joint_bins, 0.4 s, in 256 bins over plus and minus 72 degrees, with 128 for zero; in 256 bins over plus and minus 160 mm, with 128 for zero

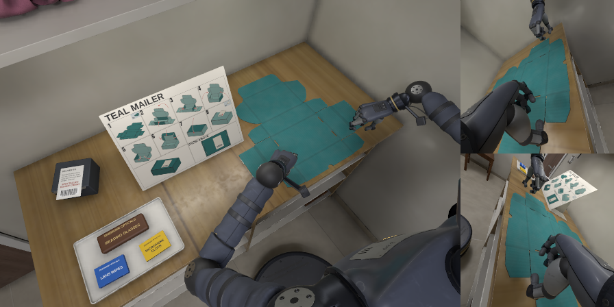R joints 22 57 -22 81 103 -74 -75, 492 -367 42, 4 14 -99, 30 94 14, 23, tips 16 20 107, 17 74 107, 6 43 73, -10 40 64, -21 39 58. L joints 30 26 -53 114 38 -64 4, 446 -19 45, 8 -11 -99, -54 83 -13, 23, tips 16 -20 107, 17 -74 107, 6 -43 72, -10 -40 65, -21 -39 58. Torso joints 759. Base. Camera 145 311 870, 47 -19 -86, -39 -92 -1

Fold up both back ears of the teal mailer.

127 125 127 123 127 129 124 78 128 128 129 128 128 128 128 128 128 128 128 128 128 128 128 125 127 126 124 126 134 126 77 128 128 129 128 128 128 128 128 128 128 128 128 128 128 128 128 128 128 128
